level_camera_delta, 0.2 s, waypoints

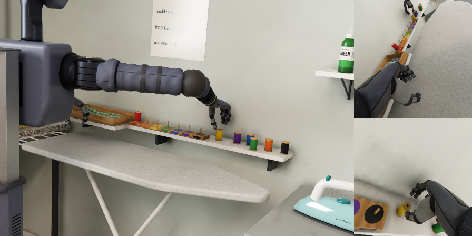R 209 359 1778, 20 96 18, 71 -27 65, 44, tips 15 17 125, 23 76 125, 6 76 125, -10 40 66, -21 39 60. L -439 421 1912, 9 100 2, -99 9 -13, 45, tips 15 -17 124, 21 -77 125, 4 -76 126, -13 -78 122, -28 -79 109. Base. Camera 1403, 1 19 98, 100 -7 0

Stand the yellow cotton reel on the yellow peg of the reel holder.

R501516501500501499500t500500500i500499500m500500500r500500500l500500500 L500500500500500500501t500500500i500500500m500500500r500500500l500500500 B500500500
